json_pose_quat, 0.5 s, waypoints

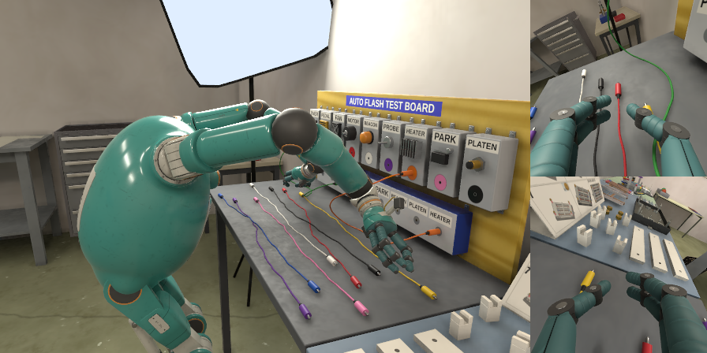R 476 -576 68, -3 -85 -52, -91 -20 36, 20, tips 0 -19 145, 12 18 146, -12 19 147. L 512 136 60, -4 85 -53, 92 -18 -35, 21, tips 0 19 145, 12 -18 146, -12 -18 146. Base. Camera -30 -1179 462, 30 92 -25, 95 -31 -2
{"right": {"position": [0.476, -0.576, 0.068], "rotation": [0.416, 0.731, -0.478, 0.254], "gripper": 0.020, "thumb": [0.000, -0.019, 0.145], "index": [0.012, 0.018, 0.146], "middle": [-0.012, 0.019, 0.147]}, "left": {"position": [0.512, 0.136, 0.060], "rotation": [0.414, -0.724, -0.489, -0.255], "gripper": 0.021, "thumb": [0.000, 0.019, 0.145], "index": [0.012, -0.018, 0.146], "middle": [-0.012, -0.018, 0.146]}, "base": [0.000, 0.000, 0.000]}

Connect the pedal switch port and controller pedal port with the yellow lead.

{"right": {"position": [0.523, -0.586, 0.047], "rotation": [0.420, 0.721, -0.493, 0.246], "thumb": [0.000, -0.020, 0.146]}, "left": {"position": [0.556, 0.121, 0.047], "rotation": [0.417, -0.719, -0.496, -0.252], "thumb": [0.000, 0.020, 0.146], "index": [0.012, -0.019, 0.146], "middle": [-0.012, -0.019, 0.146]}}
